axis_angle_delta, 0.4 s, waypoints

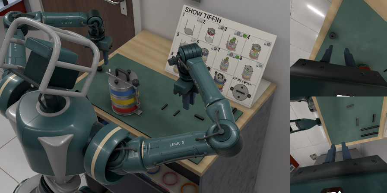R 390 -240 198, 0 0 -100, 100 -1 0, 20. L 487 282 87, 0 0 -100, 30 -95 0, 37. Base. Camera -457 -809 1177, 55 49 -68, 63 -77 -6

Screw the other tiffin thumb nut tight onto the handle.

right position: 0.0 0.0 0.0
left position: 1.0 3.0 -2.1; rotation: 0.00 0.00 1.00 27.9
base: 0.0 0.0 0.0
